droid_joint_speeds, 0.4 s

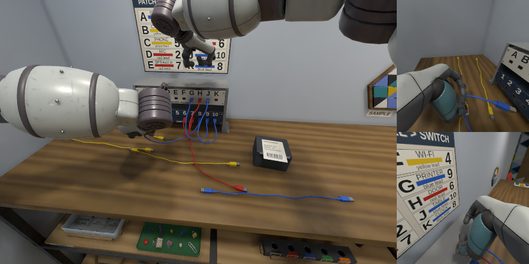R joints 154 14 -113 73 -107 91 -35, 977 -65 309, 54 9 -84, 17 -99 1, 15, tips 24 34 133, 26 83 135, 9 55 92. L joints 140 37 -108 116 -125 101 -11, 786 156 106, 54 -11 -84, -16 -99 2, 0, tips 25 -48 133, 33 -62 136, 9 -56 79. Torso joints 289. Base. Head -5 34. Camera 263 -7 457, 83 -7 -56, -9 -100 0

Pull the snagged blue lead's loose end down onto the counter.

[-0.01, -0.01, 0.00, 0.00, 0.00, 0.00, 0.01, 0.88, 0.000, 0.000, 0.000, 0.000, 0.000, 0.000, 0.000, 0.000, 0.000, 0.11, -0.30, -0.19, -0.20, 0.56, 0.22, 0.60, 1.00, 0.000, 0.000, 0.000, 0.000, 0.000, 0.000, 0.000, 0.000, 0.000, 0.005, 0.000, 0.000, 0.000, 0.00, 0.00]
